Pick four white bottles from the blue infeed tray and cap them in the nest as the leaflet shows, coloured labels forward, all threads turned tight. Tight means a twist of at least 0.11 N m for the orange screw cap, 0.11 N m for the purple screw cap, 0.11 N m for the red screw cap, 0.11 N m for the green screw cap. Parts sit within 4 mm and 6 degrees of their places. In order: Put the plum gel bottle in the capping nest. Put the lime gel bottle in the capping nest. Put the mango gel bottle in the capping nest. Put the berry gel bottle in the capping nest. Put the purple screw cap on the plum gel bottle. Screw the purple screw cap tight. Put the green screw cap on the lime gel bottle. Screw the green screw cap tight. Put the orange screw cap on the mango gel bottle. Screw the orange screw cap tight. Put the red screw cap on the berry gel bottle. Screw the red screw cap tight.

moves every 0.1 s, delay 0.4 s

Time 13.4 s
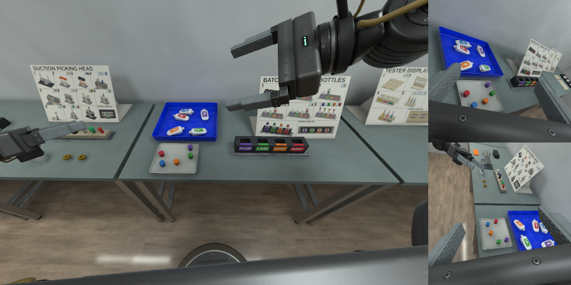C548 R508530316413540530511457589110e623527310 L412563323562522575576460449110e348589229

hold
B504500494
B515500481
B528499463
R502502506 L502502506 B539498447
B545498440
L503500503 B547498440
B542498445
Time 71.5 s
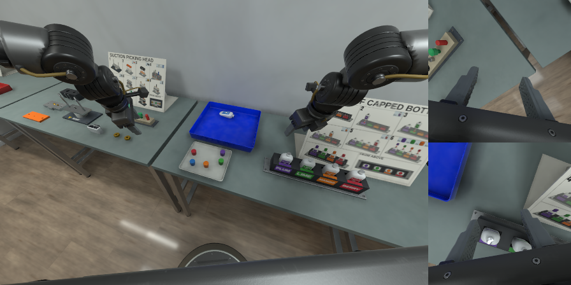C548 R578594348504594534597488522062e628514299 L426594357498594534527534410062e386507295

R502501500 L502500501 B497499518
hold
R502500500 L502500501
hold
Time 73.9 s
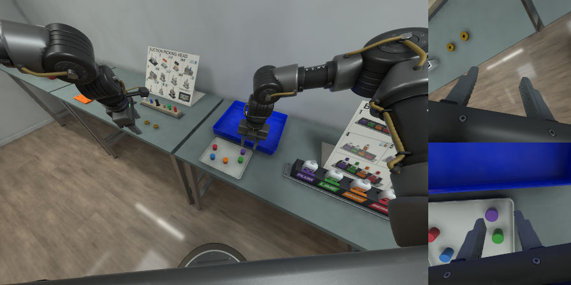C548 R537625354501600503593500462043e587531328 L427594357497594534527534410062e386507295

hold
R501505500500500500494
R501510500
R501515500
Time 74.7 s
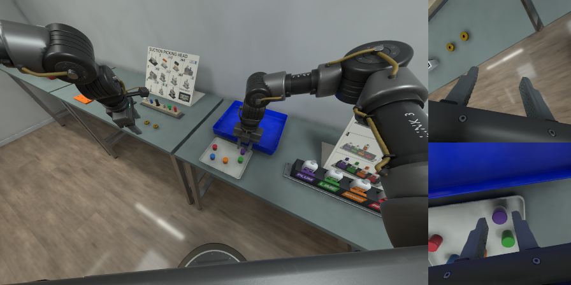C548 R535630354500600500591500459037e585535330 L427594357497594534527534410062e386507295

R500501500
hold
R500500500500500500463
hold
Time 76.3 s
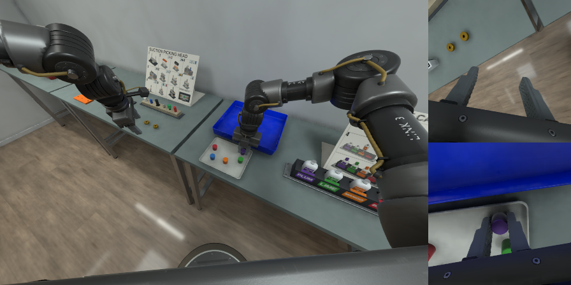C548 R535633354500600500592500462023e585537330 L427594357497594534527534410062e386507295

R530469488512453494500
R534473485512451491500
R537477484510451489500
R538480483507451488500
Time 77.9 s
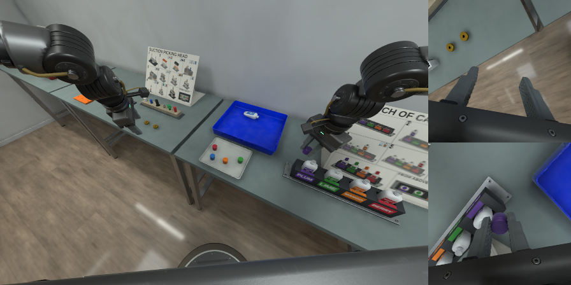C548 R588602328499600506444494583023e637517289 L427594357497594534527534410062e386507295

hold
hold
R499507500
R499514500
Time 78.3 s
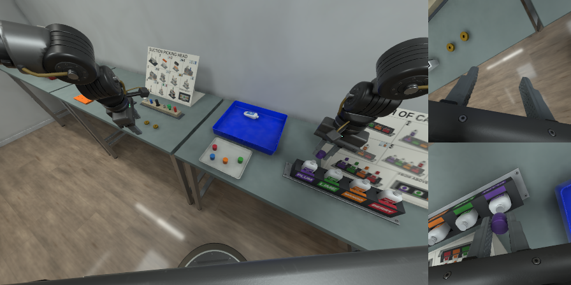C548 R594601324500600500426500567023e639518287 L427594357497594534527534410062e386507295

R499519500
R499519500
R499515500
R500509499500502500500
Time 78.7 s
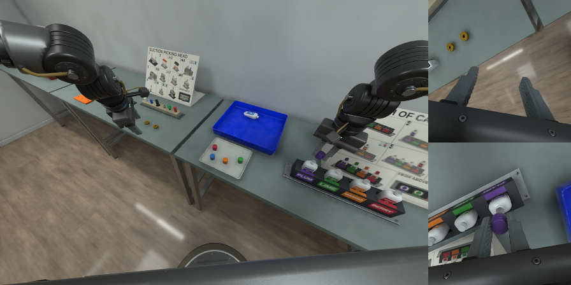C548 R593604324500600500426500567023e639519288 L427594357497594534527534410062e386507295

R500504499500513500500
R500502500500527500500e500499500
R500502500500543500500
R500502501500555500500
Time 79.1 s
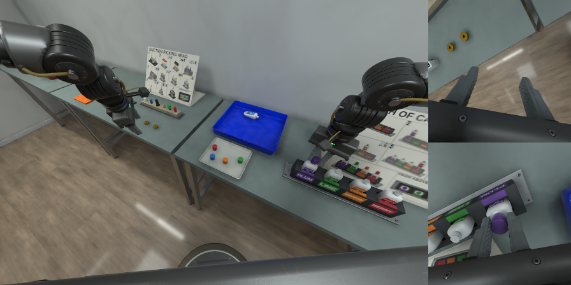C548 R593610324500600500426500568023e639523290 L427594357497594534527534410062e386507295

R500502501500559500500e500501501
R500502500500557500500
R500502500500545500500
R500502500500529500500
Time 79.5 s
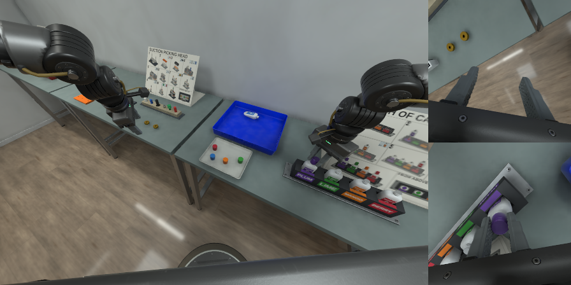C548 R593610325500600500474500597023e639523290 L427594357497594534527534410062e386507295

R501502500500522500500
R501502500500520501500e500499499
R500502500500520500500
R500502500500520500500
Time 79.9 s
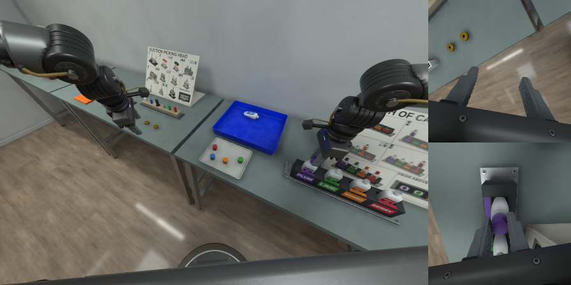C548 R593610325500600500538500593023e639523291 L427594357497594534527534410062e386507295

R500502500500521500500
R501502500500520500500
R501502500500520500500
R500500500500499500500
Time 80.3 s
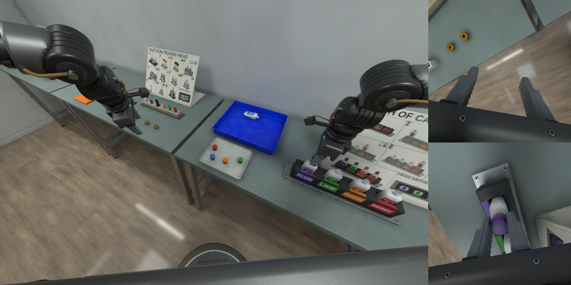C548 R593611325500600500562500578023e639523291 L427594357497594534527534410062e386507296

hold
hold
hold
hold
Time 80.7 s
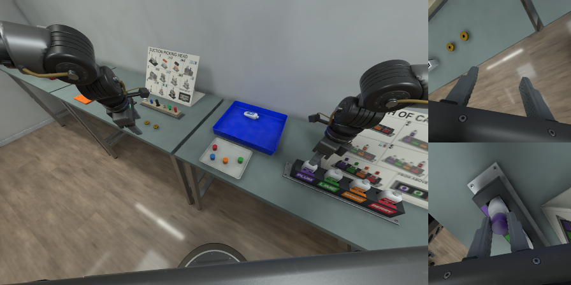C548 R593611325500600500576500565023e639523290 L427594357497594534527534410062e386507295

R500501500500513500500
R500502500500526501500
R500502500500540501500e501500499
R500502500500549501500
R501502500499554500500
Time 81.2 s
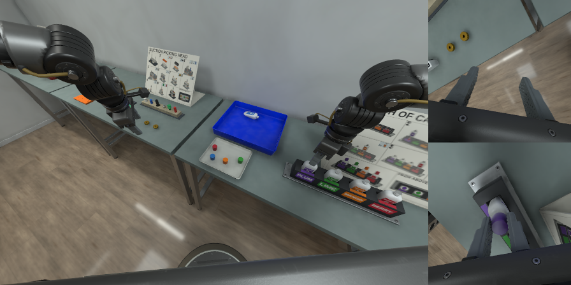C548 R593611325501600500574499568023e639524291 L427594357497594534527534410062e386507295

R501502500499556500500
R500502500500556500500e500501500
R500502499500555500500
R500502499500556500500
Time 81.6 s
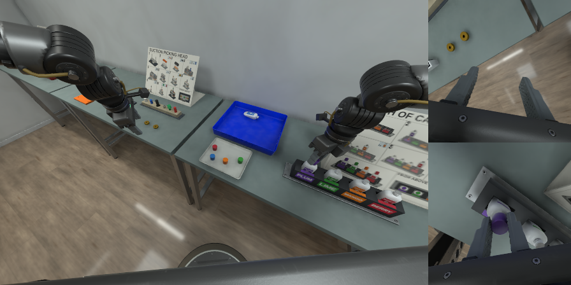C548 R593611325500600500599500514023e640524291 L427595357497594534527534410062e386507296

R500502499500556500500e501501500
R500502500500555501500
R500502499500555501500
R500502499499555500500e501500500
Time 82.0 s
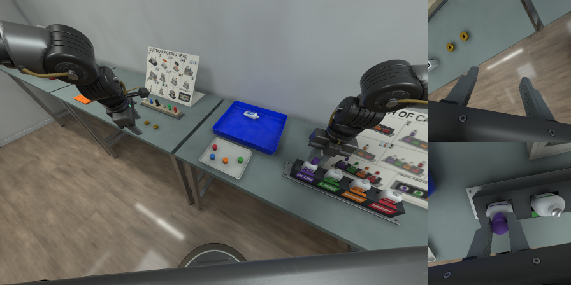C548 R593611325500600500578500438023e640525290 L427594357497594534527534410062e386507295

R500502499499556500500
R500502499499556500500
R500502499500556500500e501501500
R500502499500556500500
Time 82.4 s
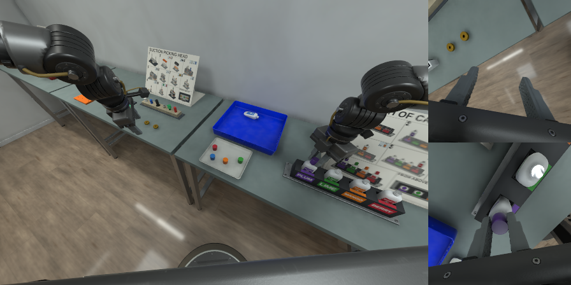C548 R593611325500600501510501401023e640525290 L427594357497594534527534410062e386507295

R499502499500555500500
R499502500499555500500e500500501
R499502500499554501500
R499502500500546501500
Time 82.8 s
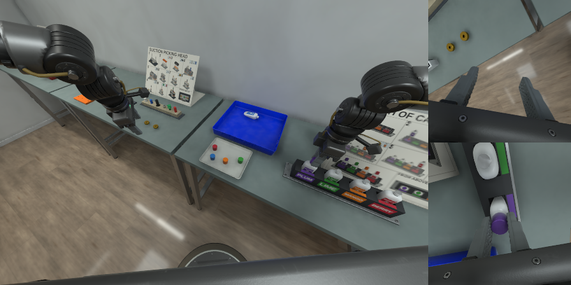C548 R593611324500600500428500430023e640526290 L427594357497594534527534410062e386507295

R499502499500535500500
R500502500500520500500
R500502500e500498500
hold
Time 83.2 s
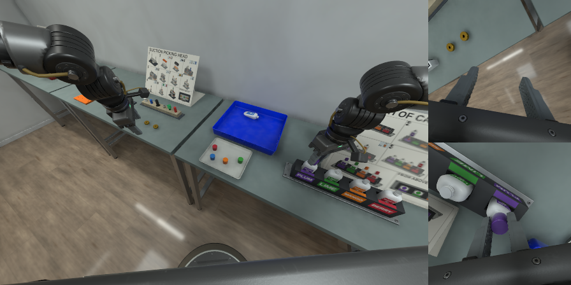C548 R593611324500600500400500497023e640526290 L427594357497594534527534410062e386507295

hold
R500500500
hold
hold
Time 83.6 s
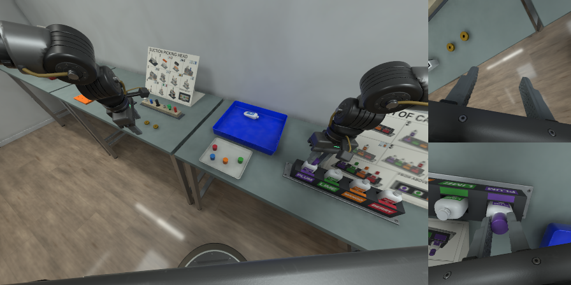C548 R593612324500600500401500515023e640526290 L427595357497594534527534410062e386507296

hold
R500500500500500500510
R500500500500500500509
hold
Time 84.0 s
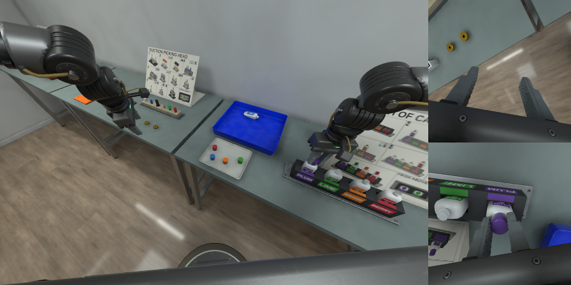C548 R593612324500600500401500515023e640526290 L427595357497594534527534410062e386507295

hold
R500500500500499500500
R500500500500489500500
R500501501500476500500
R500501501500461500500
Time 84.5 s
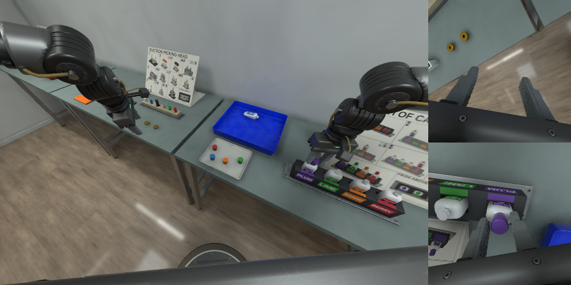C548 R593612324500600500401500515032e640526290 L427595357497594534527534410062e386507295

R500500500500448500500e499498500
R500499500500442500500
R500499500500441500500
R500500499500440500500e499499500
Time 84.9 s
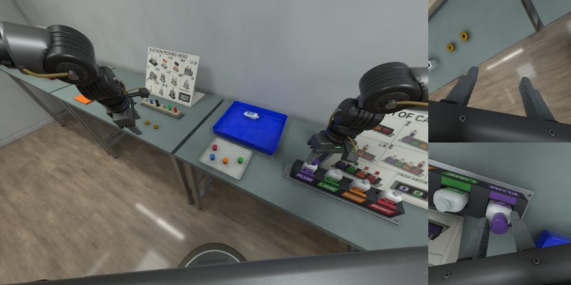C548 R593612325500600500404500472032e640526291 L427595357497594534527534410062e386507295

R500500500500441500500
R500500500500440500500
R500500500500440500500e499499500
R500500500500440500500
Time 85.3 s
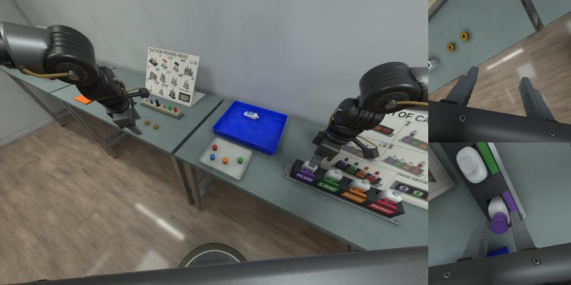C548 R593612324500600500449500414032e640526290 L427595357497594534527534410062e386507295

R499500500500440500500
R499500500500440500500e499498501
R500500500500440500500
R500500500500440500500
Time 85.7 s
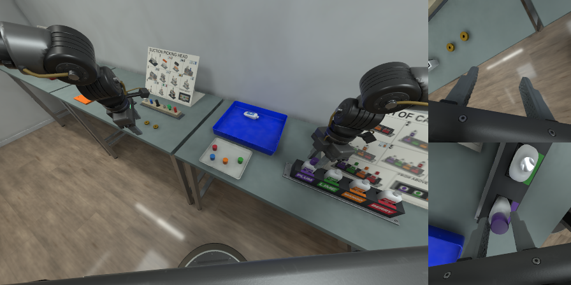C548 R593612325500600500533500406032e640525290 L427595357497594534527534410062e386507295

R500500500500440500500e501498499
R500500500500440500500
R500500500500440500500
R500500499500441501500e501499498
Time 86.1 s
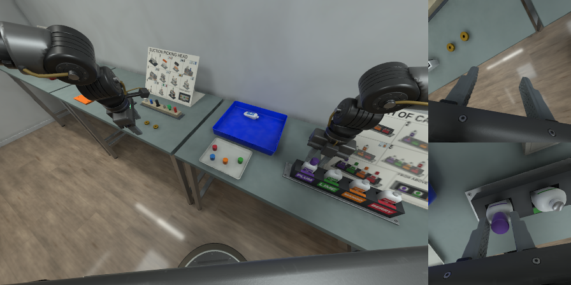C548 R593612325500600499593500464032e640525291 L427595357497594534527534410062e386507295

R500500499500442501500
R500499500501449500500
R500500500500460500468
R500500500500476500500
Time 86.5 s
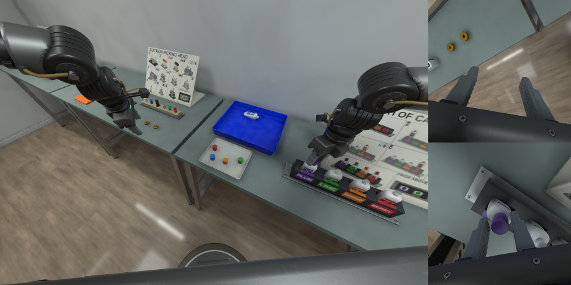C548 R593612324500600499587500549032e640525291 L427595357497594534527534410062e386507295

R500500500500490500500
hold
hold
R500500500500504500500e499496499
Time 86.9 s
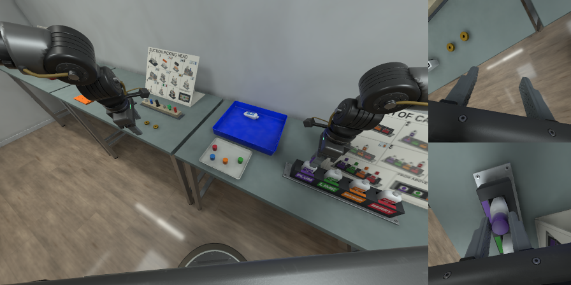C548 R593612324500600500546500589023e640525291 L427595357497594534527534410062e386507295

R500500500500508500500
R500500500500509500500
R500500500500510500500
R500500500500510500500
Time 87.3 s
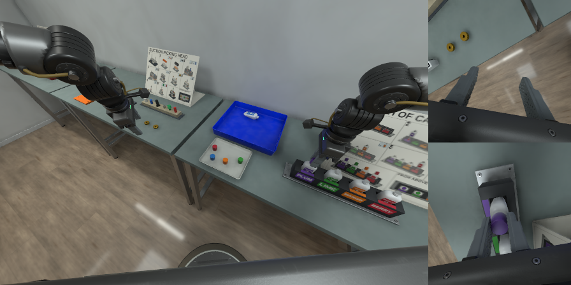C548 R593612324500600500546500589023e640524290 L427595357497594534527534410062e386507295

R500500500500510500500
R500500500500512500500
R500500500500516500500
R500500500500518500500
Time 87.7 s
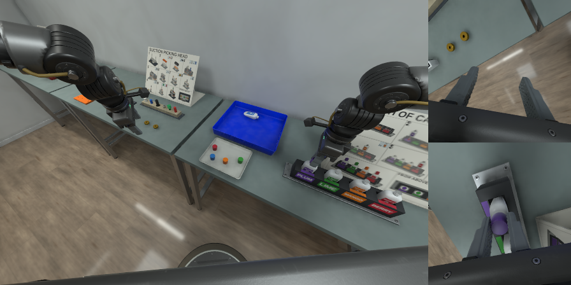C548 R593612324500600500558500581023e640524290 L427594357497594534527534410062e386507295

R500500500500518500500
R500500500500518500500
R500500500500517500500
R500500500500517500500e499497500
